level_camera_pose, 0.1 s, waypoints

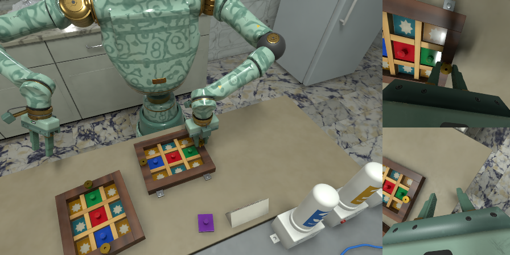R -489 627 467, -18 89 -41, -92 -1 40, 50. L 42 701 561, 0 100 0, 93 0 38, 26. Base. Camera 761, 1 74 67, 100 -1 0
R378657367482589459408499540050 L511675390500600500593500538026 B500500500

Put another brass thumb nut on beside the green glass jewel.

L511676390499600500593501537000
